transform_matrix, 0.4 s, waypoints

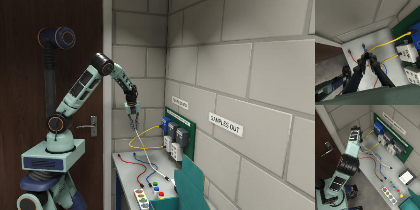R 351 431 232, 8 31 -95, 96 24 16, 13. Base. Camera 588 -1190 700, -5 98 -19, 100 6 4
matrix: -0.277 0.957 0.084 0.351 0.921 0.240 0.309 0.431 0.275 0.162 -0.948 0.232; gripper: 0.013
base: 0.000 0.000 0.000

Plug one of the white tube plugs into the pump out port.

matrix: 0.139 0.966 0.219 0.394 0.919 -0.209 0.335 0.441 0.370 0.154 -0.916 0.241; gripper: 0.000
